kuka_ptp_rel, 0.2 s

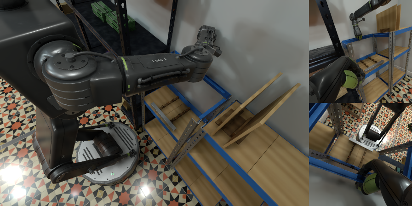R joints 80 19 -91 48 86 -84 -134, 619 -211 284, 53 -20 -83, -80 22 -56, 12, tips 15 33 124, 23 61 126, 6 60 125, -10 43 56, -22 42 50. L joints -44 39 -26 135 9 -16 28, 194 62 224, 12 -57 -81, -89 30 -34, 0, tips 14 -42 123, 22 -51 126, 4 -49 125, -12 -51 122, -28 -53 110. Torso joints 465. Base. Camera 20 -465 828, 41 39 -83, 75 -66 5

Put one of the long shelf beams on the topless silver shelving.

R: PTP_REL {A1 -0.10, A2 -0.04, A3 0.00, A4 -0.12, A5 -0.04, A6 0.09, A7 -0.07}
R: GRIP(0.0)
R: SET_index({index_x 0.5, index_y -1.0, index_z -0.2})
R: SET_middle({middle_x -0.2, middle_y -1.3, middle_z -0.5})
